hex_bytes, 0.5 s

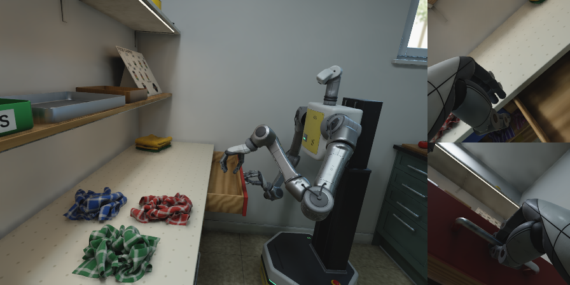R 242 598 1396, -100 5 4, -5 -100 1, 0, tips 18 45 133, 25 53 135, 7 49 132, -11 52 130. L 107 410 1045, -13 99 3, 97 14 -21, 26, tips 15 -30 134, 25 -72 136, 7 -72 135, -11 -72 132. Base. Camera 1313, 2 26 97, 100 -7 0

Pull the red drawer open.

7FF7EC761800800800FEC800800800800800800800800800800800800800800800800800800BFC800800800800800800800800800800800800800800800
